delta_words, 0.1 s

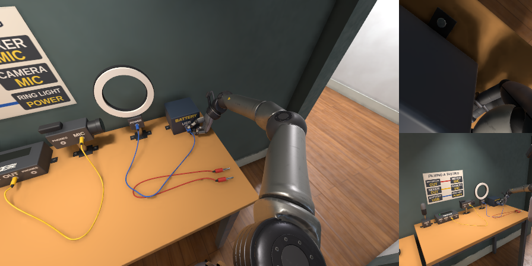R -45 514 525, -96 21 -20, 23 97 -7, 3, tips 10 32 104, 18 47 104, 5 48 105, -9 36 47. Base. Head -40 46. Camera 550, 0 72 70, 100 0 0

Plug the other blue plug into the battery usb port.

R left 2 away 4 tipaway 0 close 3t507532482i499486493m498480488r500500500 B500500500
